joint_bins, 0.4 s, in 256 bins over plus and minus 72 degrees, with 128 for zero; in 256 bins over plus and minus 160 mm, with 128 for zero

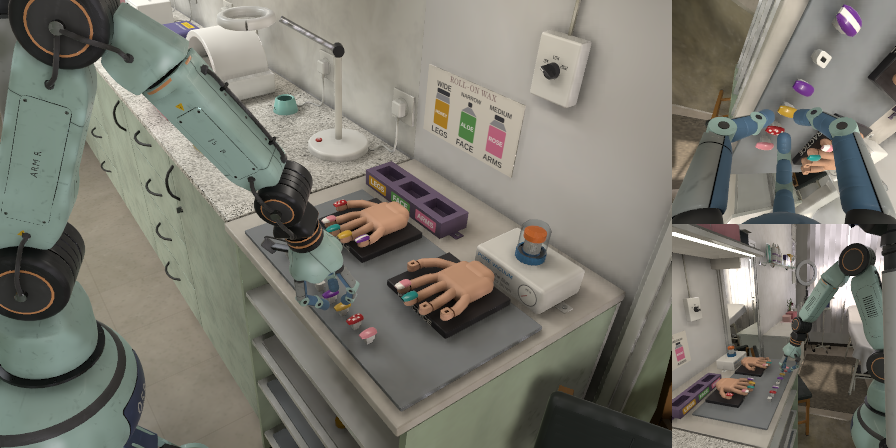R joints 2 7 129 24 18 -45, 413 19 948, 31 12 -94, 88 35 33, 26, tips 0 -21 147, 18 11 146, -18 10 147. Torso joints 255. Base. Camera 287 -707 1619, 15 80 -58, 98 -18 -1

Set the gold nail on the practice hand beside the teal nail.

128 129 129 132 126 124 47 128 128 128 128 128 128 128 128 128 128 128 128 128
